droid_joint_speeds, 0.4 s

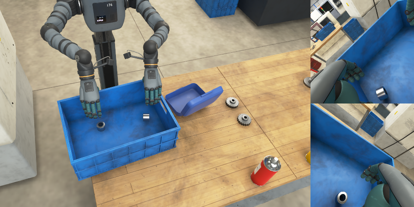R joints 96 26 -89 56 -109 66 -140, 646 -161 166, -3 2 -100, 100 -9 -3, 75, tips 15 2 125, 21 92 125, 4 92 125, -12 92 122, -27 91 108. L joints 79 16 -59 60 50 -70 27, 646 67 159, 6 -5 -100, -98 19 -7, 60, tips 15 -9 125, 21 -85 126, 4 -84 125, -13 -86 122, -28 -88 109. Torso joints 757. Camera 1353 -189 1020, -59 25 -77, 33 94 5

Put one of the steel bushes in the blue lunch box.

[0.00, 0.00, 0.00, 0.01, 0.00, 0.00, 0.00, 0.22, 0.000, 0.000, 0.000, 0.000, 0.000, 0.000, 0.000, 0.000, 0.000, 0.000, 0.000, 0.000, 0.000, 0.000, 0.000, -0.16, -0.24, -0.08, -0.48, -0.15, 0.33, -0.10, 0.23, 0.000, 0.005, 0.000, 0.000, -0.004, 0.000, 0.000, -0.005, 0.000, 0.000, -0.004, 0.000, 0.000, -0.003, -0.001, 0.000]
